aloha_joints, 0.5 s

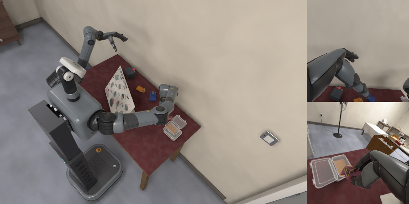R joints 75 52 -92 65 -94 103 0, 544 -314 156, 12 -17 -98, -85 -52 -2, 25, tips 17 23 124, 25 64 125, 6 65 124, -13 41 66. L joints 31 26 13 128 51 -91 57, 572 199 507, 25 -75 -62, -97 -19 -16, 96, tips 17 13 122, 29 -106 123, 6 -107 125, -18 -107 121. Torso joints 747. Base. Camera -212 -679 1476, 48 32 -81, 66 -74 10
[0.541, 0.462, 0.232, 2.236, 0.890, -1.583, 0.997, 1.00, 0.017, 0.013, 0.122, 0.029, -0.106, 0.123, 0.006, -0.107, 0.125, -0.018, -0.107, 0.121, 1.309, 0.916, -1.599, 1.133, -1.646, 1.795, -0.006, 0.26, 0.017, 0.023, 0.124, 0.025, 0.064, 0.125, 0.006, 0.065, 0.124, -0.013, 0.041, 0.066, 0.747, 0.000, 0.000, 0.000]

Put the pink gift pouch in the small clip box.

[0.540, 0.462, 0.234, 2.236, 0.891, -1.583, 0.996, 1.00, 0.017, 0.013, 0.122, 0.029, -0.106, 0.124, 0.006, -0.107, 0.125, -0.018, -0.107, 0.121, 1.215, 0.868, -1.549, 0.699, -1.480, 1.881, 0.131, 0.23, 0.017, 0.025, 0.124, 0.025, 0.063, 0.124, 0.006, 0.064, 0.124, -0.013, 0.041, 0.065, 0.747, 0.000, 0.000, 0.000]
